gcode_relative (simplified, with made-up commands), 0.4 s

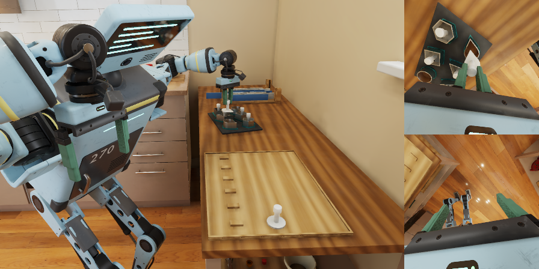R 378 -261 296, 0 0 -100, 0 -100 0, 110. L 232 631 147, 0 0 -100, -46 -89 0, 20. Base. Camera 784 -570 549, -46 79 -40, 87 50 -2

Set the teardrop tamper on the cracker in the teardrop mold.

T2 G91 G1 X-2.7 Y3.7 Z-5.8 A0.0 B0.0 C0.0 S11.3
